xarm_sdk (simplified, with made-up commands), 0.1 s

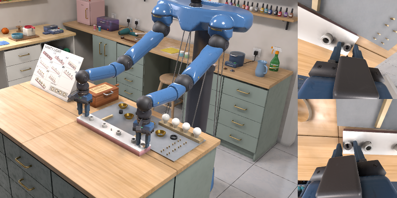R 728 -231 51, 0 0 -100, -23 97 0, 38. L 728 225 50, 0 0 -100, -27 96 0, 38. Base. Camera 1858 1200 999, -69 -58 -43, -66 75 4
right.set_servo_cartesian([727.8, -231.5, 51.4, 179.9, 0.1, -166.6])
right.set_gripper_position(342)
left.set_servo_cartesian([727.7, 225.4, 50.4, 179.8, -0.1, -164.4])
left.set_gripper_position(347)
base.move(0.0, 0.0, 0.0)

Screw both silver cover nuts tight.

right.set_servo_cartesian([727.1, -230.9, 50.8, 179.8, 0.1, -151.2])
left.set_servo_cartesian([728.3, 225.6, 50.5, 179.8, -0.1, -149.3])
base.move(0.1, 0.2, 0.0)
